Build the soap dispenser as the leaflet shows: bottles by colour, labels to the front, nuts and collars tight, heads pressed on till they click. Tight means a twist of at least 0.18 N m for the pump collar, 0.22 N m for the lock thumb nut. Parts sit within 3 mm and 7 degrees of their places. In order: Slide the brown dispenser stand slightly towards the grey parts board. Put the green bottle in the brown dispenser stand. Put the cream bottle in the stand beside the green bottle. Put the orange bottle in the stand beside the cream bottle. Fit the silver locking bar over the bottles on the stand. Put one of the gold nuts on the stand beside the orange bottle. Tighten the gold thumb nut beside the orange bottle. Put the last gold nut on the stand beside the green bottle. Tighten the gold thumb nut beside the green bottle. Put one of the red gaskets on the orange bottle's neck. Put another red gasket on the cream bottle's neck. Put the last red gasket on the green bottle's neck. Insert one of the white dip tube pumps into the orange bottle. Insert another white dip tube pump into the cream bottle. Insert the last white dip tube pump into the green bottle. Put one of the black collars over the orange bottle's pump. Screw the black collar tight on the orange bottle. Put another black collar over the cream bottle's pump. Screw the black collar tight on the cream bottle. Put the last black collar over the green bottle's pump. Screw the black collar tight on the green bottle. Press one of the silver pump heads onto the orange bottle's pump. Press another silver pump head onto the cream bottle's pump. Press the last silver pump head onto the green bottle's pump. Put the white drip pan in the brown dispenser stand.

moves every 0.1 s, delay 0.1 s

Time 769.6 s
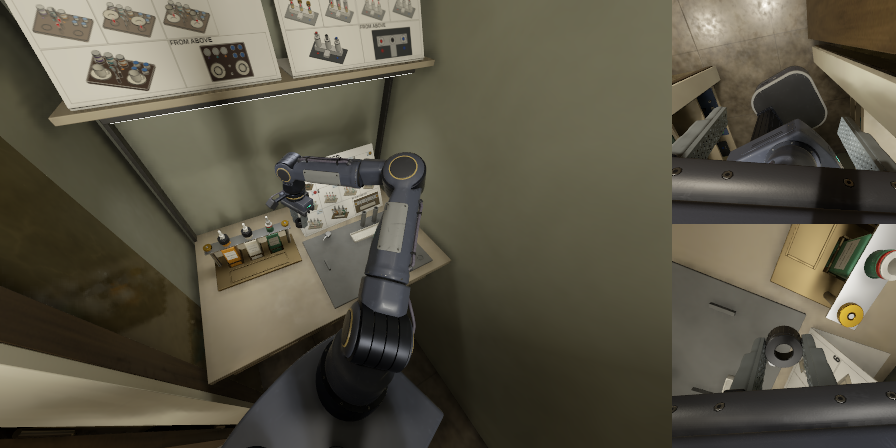C548 R465649385501600500415501553034e537580358 L399600195500600500480500598110e470547164 E455548

R462482504500460501500
R462482503500460500500
R462482503500461500500e462510505
R466485502501465501500e466510504
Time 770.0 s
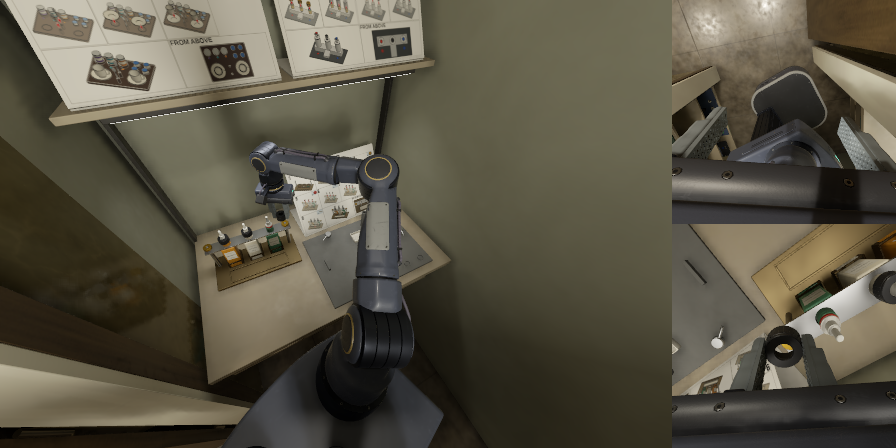C548 R448642386500600500400500498034e522583361 L399600195500600500480500598110e470547164 E455548

R473487502501471501500
R481490501501480500500
R489494501500488500500
R495497500500494500500
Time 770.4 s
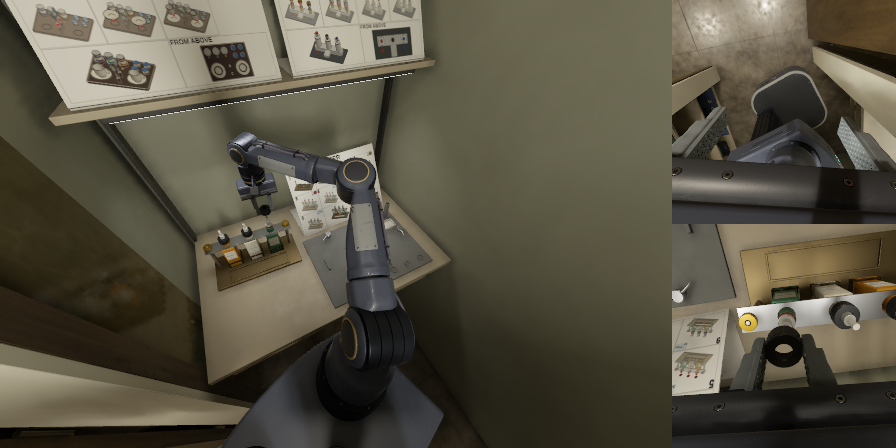C548 R437637387500600501409500458034e510585361 L399600195500600500480500598110e471547164 E455548

hold
hold
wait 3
R501499499
hold
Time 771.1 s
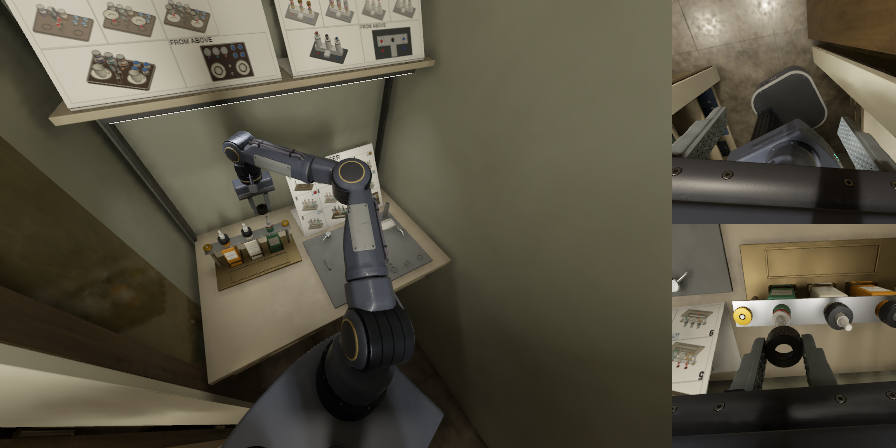C548 R435636387500600501412500453034e509586361 L399600195500600500480500598110e471547164 E455548

hold
R502504500
R503511500
R503520500
R502525500
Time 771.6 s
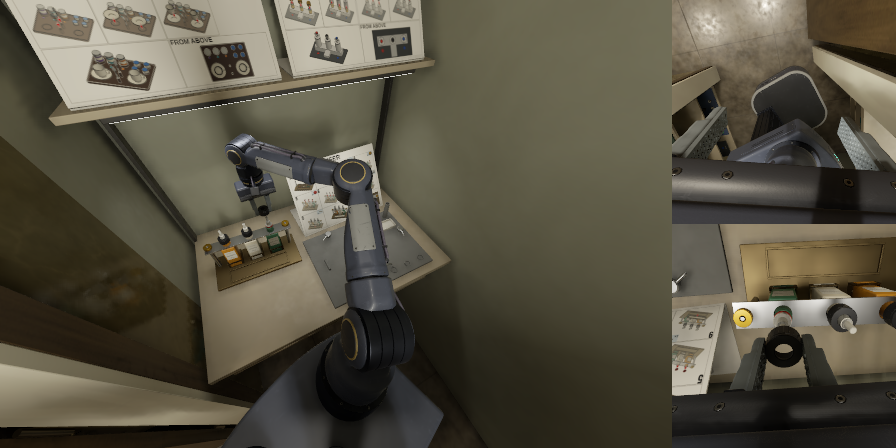C548 R436639388500600501412500453034e509586362 L399600195500600500480500598110e471547164 E455548

R502527500500501501500
R502525500e505514505
R502519499
R500512499
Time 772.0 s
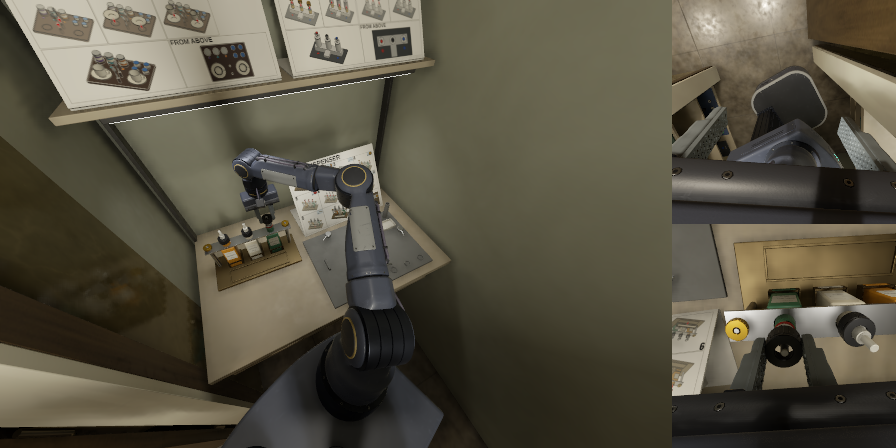C548 R436651388499600500411500454034e511592364 L399600195500600500480500598110e471547164 E455548

R501508499
R500506499
R500506500
R500506499
